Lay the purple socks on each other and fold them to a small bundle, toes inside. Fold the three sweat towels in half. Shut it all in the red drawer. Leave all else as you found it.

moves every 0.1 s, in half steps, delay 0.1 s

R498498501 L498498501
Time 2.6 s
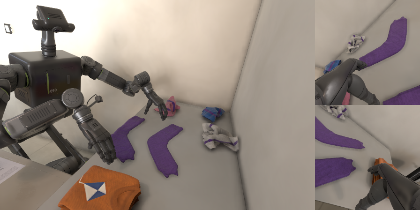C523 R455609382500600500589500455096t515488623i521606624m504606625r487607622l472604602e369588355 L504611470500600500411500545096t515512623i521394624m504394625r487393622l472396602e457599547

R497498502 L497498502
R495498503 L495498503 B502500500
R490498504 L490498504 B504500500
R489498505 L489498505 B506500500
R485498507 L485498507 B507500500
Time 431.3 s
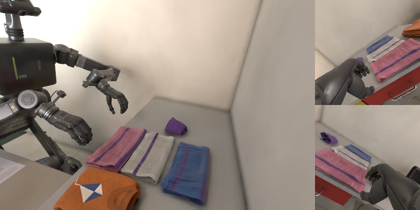C523 R436601389536593503590466471040t515520624i521574625m504575625r487575622l473577609e328596369 L455602454526594480410531531039t514480625i521426626m504426625r487426622l473423609e423574551

R527498492 L528496494 B486498500
R523496493 L526496494 B488498500
R523498493 L523498493 B489498500
R521500494 L521498492 B490498500
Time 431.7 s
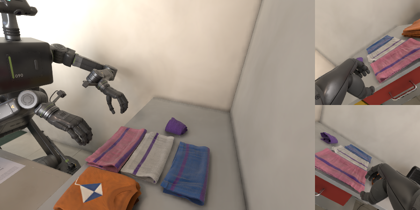C523 R436601389536593503590466471040t515520624i521574625m504575625r487575622l473577609e327595372 L455601455526594480410531530039t514480625i521426626m504426625r487426622l473423609e418574551

R519498495 L517498494 B491498500
R515496494 L515496494 B492498500
R511498496 L512498498 B493499500
R507498497 L510498498 B495499500
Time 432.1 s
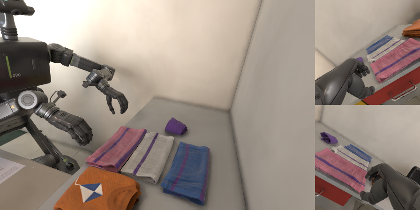C523 R436601389536593503590466471040t515520624i521574625m504575625r487575622l473577609e326594374 L455601455526594480410531530039t514480625i521426626m504426625r487426622l473423609e415574551

R506496500 L506498500 B497500500
L504498499 B498500500
R502498499
hold
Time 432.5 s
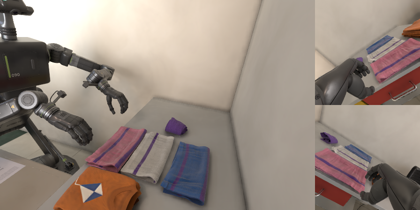C523 R436601389536593503590466471040t515520624i521574625m504575625r487575622l473577609e325594375 L455602455526594480410531530039t514480625i521426626m504426625r487426622l473423609e414574551

hold
hold
L482510492500498494500t501500500l500501500
L464524484499498485500t501499500i500501500r500502500l500502500
L450538474498498479500i500502500m500502500
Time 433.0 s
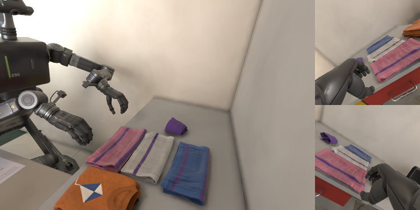C523 R436601389536593503590466471040t515520624i521574625m504575625r487575622l473577609e326594375 L453603454529594480411534530039t515480625i521426626m504426625r487426622l473423609e413576550

L446546471497496475500t500497500i500503500m500503500r500503500l500503500
L447554469496494474500t500496499m500501499
L449560466495494470500t501489498i500505499m500503499r500503500l500503500e475558458
L456566463496496467500t500499500i500501500m500501500e472556455
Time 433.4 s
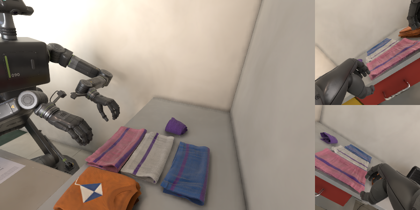C523 R436601389536593503590466471040t515520624i521574625m504575625r487575622l473577609e326594375 L444613448545587479417549526033t515477624i521429626m504428625r487429622l473426609e409587543

L465568464496496467500t500495499i500504499m500502500l500502500e470556454
L475572467495496470500t499503501i500500501m500501501e468554455
L482572469494496472500t500498500i500502500r500501500l500501500e468548455
L489566472494498474500t500492498i500504499m500502499
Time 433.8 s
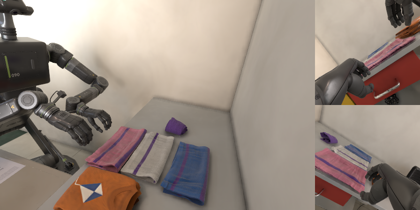C523 R436601389536593503590466471040t515520624i521574625m504575625r487575622l473577609e326594375 L438626441563575478429566522027t515473624i521432625m504430625r487431622l473429609e403598534

L496560474495498476500t500499500i500502500m500501500l500501500
L502554478497498480500t500503501i500499500m500502500
L504544483496498484500
L503526490m500501500
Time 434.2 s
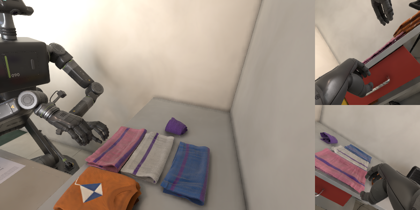C523 R436601389536593503590466471040t515520624i521574625m504575625r487575622l473577609e326594375 L438638436574564477439577519025t515472624i521433625m504432625r487431622l473429609e397604526

hold
hold
hold
hold
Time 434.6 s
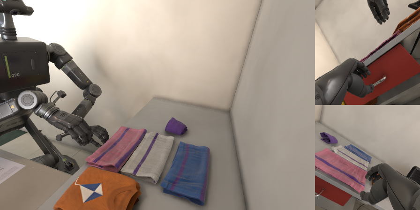C523 R436601389536593503590466471040t515520624i521574625m504575625r487575622l473577609e326594375 L439640435575562477441579518027t515474625i521432625m504432625r487431622l473429609e396605525

hold
L501496502
hold
L501496502
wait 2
L501500502
L503504501
L504508500
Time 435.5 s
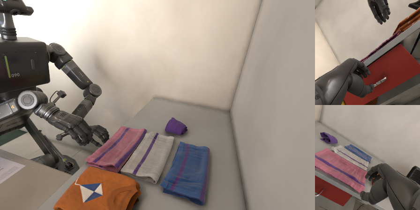C523 R436601389536593503590466471040t515520624i521574625m504575625r487575622l473577609e326594375 L439640435575562477441579518027t515474625i521432625m504432625r487431622l473429609e396605525

L506508498
L506508498
L506508498
L506508500
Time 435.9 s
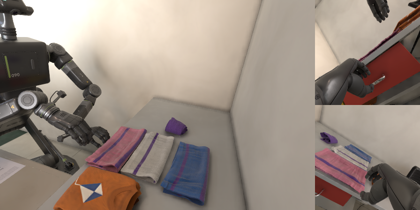C523 R436601389536593503590466471040t515520624i521574625m504575625r487575622l473577609e326594375 L441642434575562477441579518027t515474625i521432625m504432625r487431622l473429609e396605524

L506506500
L506506500e503496492
L506508500499500498500
L506508500
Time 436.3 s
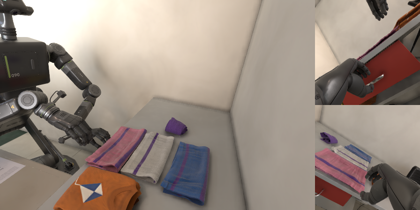C523 R436601389536593503590466471040t515520624i521574625m504575625r487575622l473577609e326594375 L442644434575562477441579518027t515474625i521432625m504432625r487431622l473429609e396605523

L506508500
L506506498
L508506499
L508506499
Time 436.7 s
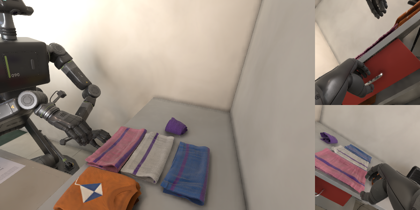C523 R436601389536593503590466471040t515520624i521574625m504575625r487575622l473577609e326594375 L444646434576561477442579518027t515474625i521432625m504432625r487431622l473429609e396605522

L508506499
L508506499
L507506497
L508506499
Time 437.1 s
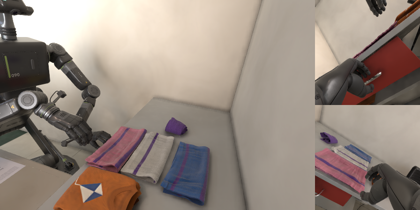C523 R436601389536593503590466471040t515520624i521574625m504575625r487575622l473577609e326594375 L445648433576561477442579518027t515474625i521432625m504432625r487431622l473429609e395605521

L508506499
L508506499
L507504497
L507504497
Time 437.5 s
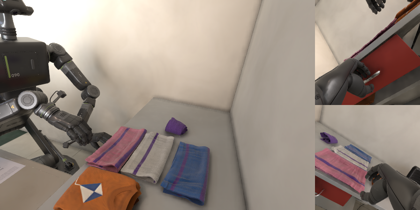C523 R436601389536593503590466471040t515520624i521574625m504575625r487575622l473577609e326594375 L447650432576561477442579518027t515474625i521432625m504432625r487431622l473429609e395605519

L508504499
L506502500
hold
hold
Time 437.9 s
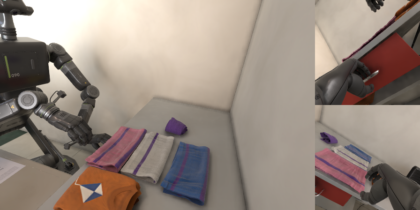C523 R436601389536593503590466471040t515520624i521574625m504575625r487575622l473577609e326594375 L449651432576561477442579518027t515474625i521432625m504432625r487431622l473429609e395605518

hold
hold
hold
L496498501
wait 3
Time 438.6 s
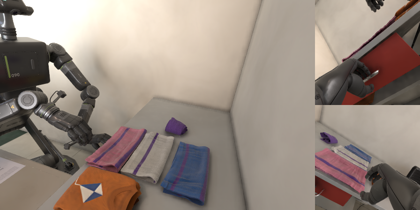C523 R436601389536593503590466471040t515520624i521574625m504575625r487575622l473577609e326594375 L449651432576561477442579518027t515474625i521432625m504432625r487431622l473429609e395605518

Lt500495500i500503500m500504500r500505500l500504500
Lt500494500i500504500m500505500r500506500l500505500
Li500504500m500505500r500506500l500505500
Lt500495500i500504500m500505500r500506500l500505500
Lt500495500i500504500m500505500r500506500l500505500
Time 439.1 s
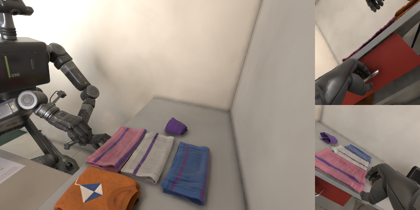C523 R436601389536593503590466471040t515520624i521574625m504575625r487575622l473577609e326594375 L449651432576561477442579518016t515468625i521436625m504438625r487438622l473435609e395605518

Lt500495500i500504500m500505500r500506500l500505500
Lt500495500i500504500m500505500r500506500l500505500
Lt500495500i500505500m500505500r500506500l500505500
Lt499495500i500505500m500505500r500501499l500505500
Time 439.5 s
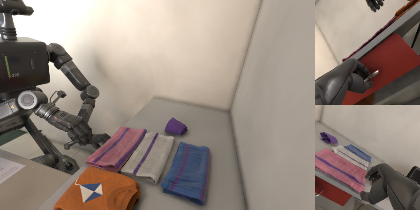C523 R436601389536593503590466471040t515520624i521574625m504575625r487575622l473577609e326594375 L449651432576561477442579518005t516462625i521441625m504444625r487444623l472441609e395605518

Lt499495500i500505500m500505500l500505500
Lt500496500i500505500m500504500l501500500
Lt500499500i500505500l500499500
Lt501487495i500505498m500503498r501502499l501502499
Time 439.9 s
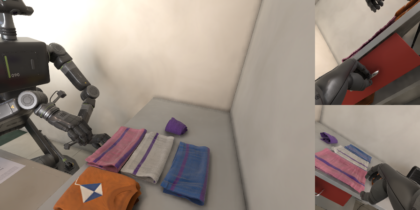C523 R436601389536593503590466471040t515520624i521574625m504575625r487575622l473577609e326594375 L449650432576561477442579518000t515460625i521445626m504448626r487444622l473442610e395605518

Lt503472486i499513493m501506496r501504499
Lt506460476i498521489m501510494r501505498
Lt506461476i498521489m501510494r501505498l500504499
Lr501505498
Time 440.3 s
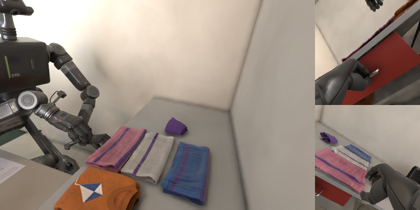C523 R436601389536593503590466471040t515520624i521574625m504575625r487575622l473577609e326594375 L449651432576561477442579519000t515455623i522447625m504451624r488445621l472441610e395605518

Li498520490l500504499
L494492502t506463477
L491492504
L487492505
L485492506
